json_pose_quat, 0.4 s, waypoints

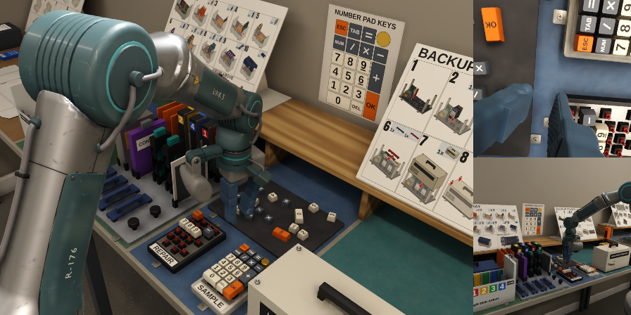R 513 214 65, -4 0 -100, -99 11 4, 21. Base. Camera 72 -344 699, 52 64 -57, 78 -63 0
{"arm": {"position": [0.513, 0.214, 0.065], "rotation": [0.014, 0.669, -0.743, -0.013], "gripper": 0.021}, "base": [0.000, 0.000, 0.000]}

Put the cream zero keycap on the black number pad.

{"arm": {"position": [0.630, 0.180, 0.058], "rotation": [0.021, 0.460, -0.886, -0.046]}}
